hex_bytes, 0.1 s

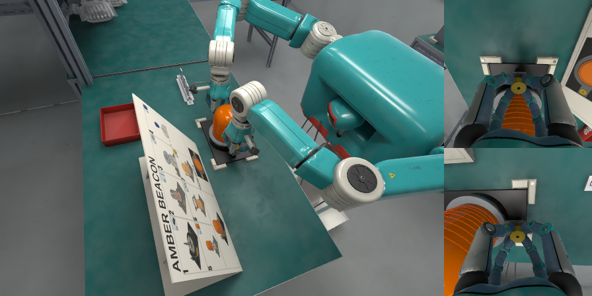R 30 583 590, 2 100 -6, 45 5 89, 20, tips 0 -17 122, 16 0 121, 0 17 122, -17 0 122. L 87 584 434, -2 100 6, -41 5 -91, 20, tips 0 18 122, 17 0 123, 0 -16 122, -17 0 122. Camera 1398, 6 81 59, 100 -7 0

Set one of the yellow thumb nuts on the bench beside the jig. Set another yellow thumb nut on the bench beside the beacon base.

8007FF7E8800800800F6D800800800800800800800800800800800800800800800800800800F5D800800800800800800800800800800800800
